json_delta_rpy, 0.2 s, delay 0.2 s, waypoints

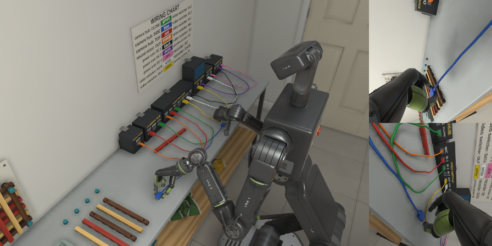R 402 -234 878, 2 -63 -78, 100 3 0, 16, tips 15 25 124, 16 68 125, 6 43 74, -10 40 66, -21 40 59. L 395 377 923, -1 67 -74, -100 -1 1, 6, tips 16 -33 124, 15 -64 125, 7 -45 62, -10 -43 56, -22 -42 51. Base. Camera -106 1000 1911, 41 -67 -62, -86 -51 -1

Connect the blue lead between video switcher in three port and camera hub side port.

{"right": {"position": {"x": 2.1, "y": -4.1, "z": -22.3}, "rotation": {"roll": -4.2, "pitch": -0.1, "yaw": 0.8}, "thumb": {"thumb_x": 0.1, "thumb_y": -0.1, "thumb_z": 0.0}, "index": {"index_x": -0.1, "index_y": -0.3, "index_z": -0.1}, "middle": {"middle_x": -0.1, "middle_y": 0.1, "middle_z": 0.2}, "ring": {"ring_x": 0.0, "ring_y": 0.0, "ring_z": 0.1}, "little": {"little_x": -0.6, "little_y": 0.0, "little_z": 0.2}}, "left": {"position": {"x": 0.3, "y": -1.0, "z": -0.4}, "grip": 0.00, "thumb": {"thumb_x": 0.4, "thumb_y": -9.6, "thumb_z": -3.0}, "index": {"index_x": 1.6, "index_y": 11.1, "index_z": -3.1}, "middle": {"middle_x": 0.0, "middle_y": -0.1, "middle_z": 0.0}, "ring": {"ring_x": 0.2, "ring_y": 1.2, "ring_z": 1.1}, "little": {"little_x": 0.7, "little_y": 0.0, "little_z": 0.6}}, "base": {"forward": -0.3, "left": 0.1, "turn_left": 0.0}}
